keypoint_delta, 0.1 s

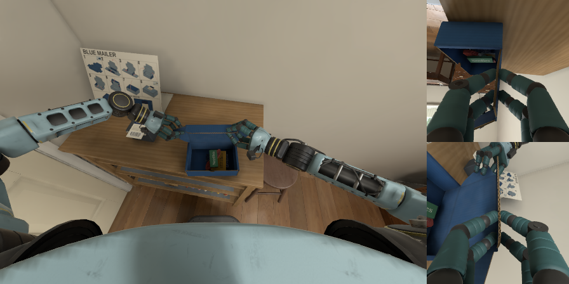R 68 412 307, -79 19 58, 1 -95 32, 0, tips 19 -5 130, 19 8 131, -19 6 130, -19 -7 130. L -140 476 342, 75 67 -2, 1 3 100, 0, tips 19 6 130, 19 -7 131, -19 -7 131, -19 6 130. Base. Head 0 58. Camera 1426, 0 85 53, 100 0 0

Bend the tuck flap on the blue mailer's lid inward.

R501556493501433519501431500t500516491i500473483m500475483r500526484 L501499499499500501499500501t500484491i500526483m500526484r500475484 B500500500
